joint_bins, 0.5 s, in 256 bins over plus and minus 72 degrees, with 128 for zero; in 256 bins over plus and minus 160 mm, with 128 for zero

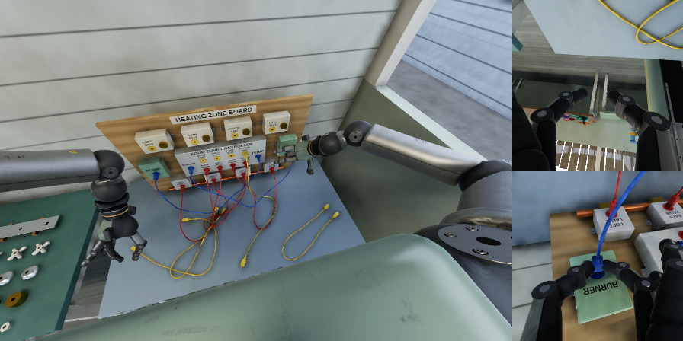R joints 43 69 -56 112 -44 -24 19, 588 -297 201, 57 23 -79, -12 97 20, 6, tips 0 -12 143, 23 81 144, 0 12 145, -23 78 145. L joints 104 43 -138 107 -79 25 -132, 324 348 183, -58 15 -80, -14 -99 -9, 25, tips 0 22 145, 23 -102 129, 0 -21 147, -23 -101 131. Torso joints 857. Base. Camera 127 -18 775, 58 -15 -80, -24 -97 0

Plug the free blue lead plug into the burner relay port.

131 125 126 123 127 129 127 0 128 128 128 128 124 129 128 127 127 128 128 128 128 128 128 128 128 128 128 50 128 128 128 128 128 128 128 128 128 128 128 128 129 128 128 128
